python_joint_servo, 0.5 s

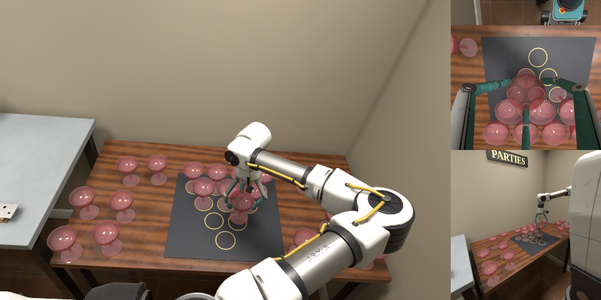R joints 106 64 -114 117 90 -77 -8, 519 -328 903, 0 0 -100, 50 86 0, 75, tips 0 -43 199, 39 22 200, -37 22 200. Torso joints 354. Base. Camera -76 -215 1733, 71 -4 -70, 1 -100 7
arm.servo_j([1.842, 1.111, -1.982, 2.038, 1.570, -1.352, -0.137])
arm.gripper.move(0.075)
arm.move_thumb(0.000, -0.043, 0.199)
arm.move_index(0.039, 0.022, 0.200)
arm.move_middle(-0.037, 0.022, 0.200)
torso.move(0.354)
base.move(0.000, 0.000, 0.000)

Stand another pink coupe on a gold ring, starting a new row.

arm.servo_j([1.773, 1.103, -2.009, 2.025, 1.503, -1.279, -0.126])
arm.gripper.move(0.060)
arm.move_thumb(0.000, -0.040, 0.198)
arm.move_index(0.033, 0.019, 0.199)
arm.move_middle(-0.033, 0.019, 0.199)
